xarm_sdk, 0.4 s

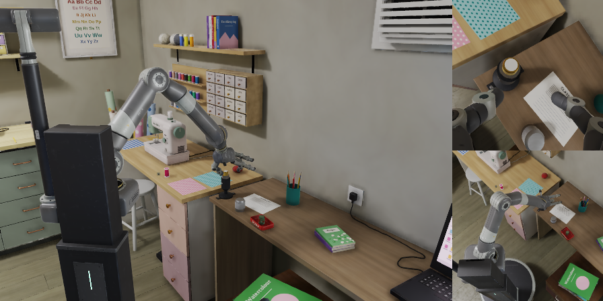R 570 -438 177, 51 -16 -84, 6 -97 23, 69, tips 0 -47 176, 30 125 157, 0 46 178, -30 125 157. Base. Camera -1233 -630 902, 94 11 -32, 11 -99 -1
arm.set_servo_cartesian([569.7, -437.6, 177.0, 164.8, -29.2, 11.3])
arm.set_gripper_position(388)
arm.move_thumb(0.0, -47.2, 175.8)
arm.move_index(30.3, 124.6, 157.1)
arm.move_middle(0.0, 45.6, 177.7)
arm.move_ring(-30.3, 124.6, 156.8)
base.move(0.0, 0.0, 0.0)

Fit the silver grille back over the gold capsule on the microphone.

arm.set_servo_cartesian([522.4, -468.6, 148.7, 164.8, -13.3, 47.1])
arm.set_gripper_position(392)
arm.move_thumb(0.0, -47.6, 175.9)
arm.move_index(30.3, 124.7, 157.4)
arm.move_middle(0.0, 45.9, 177.7)
arm.move_ring(-30.3, 124.7, 156.7)
base.move(-0.1, 0.0, 0.0)
